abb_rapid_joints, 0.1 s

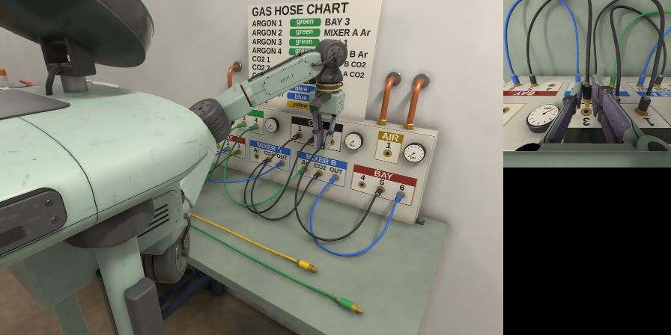R joints -30 113 71 69 -105 -113 -46, 782 -74 215, 4 0 -100, -1 100 0, 14. Torso joints 550. Base. Camera -30 -421 519, 73 55 -41, 60 -80 -1
MoveAbsJ [-30.1,113.2,71.1,68.9,-104.8,-113.5,-46.0], vmax, fine, tool0;
g_MoveTo 14.4;
Set_torso [550.4];
Set_base [0.0,0.0,0.0];

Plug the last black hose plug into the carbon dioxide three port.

MoveAbsJ [-30.2,113.2,71.1,68.8,-104.7,-113.5,-45.9], vmax, fine, tool0;
g_MoveTo 0.0;
Set_base [0.0,0.1,0.0];
